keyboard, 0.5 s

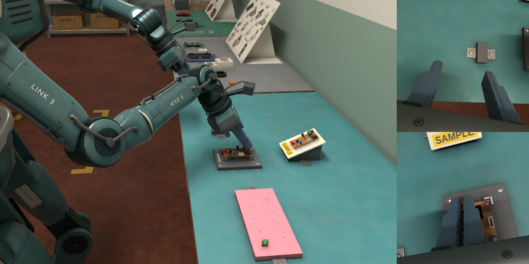R 125 452 805, 57 82 6, 11 1 -99, 5. L -10 359 986, 59 81 -3, -4 -1 -100, 50. Base. Camera 494, 0 46 89, 100 -1 0

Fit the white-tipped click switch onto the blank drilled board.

R> r12 w1 x4
